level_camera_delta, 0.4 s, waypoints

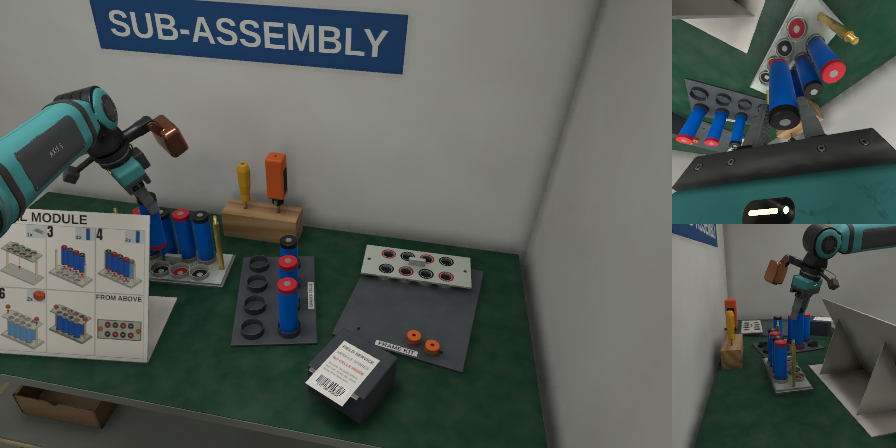R -374 581 882, 24 95 20, -65 0 76, 37. Camera 1587, 1 58 82, 100 -2 0

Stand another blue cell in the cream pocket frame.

R447541518500500501463
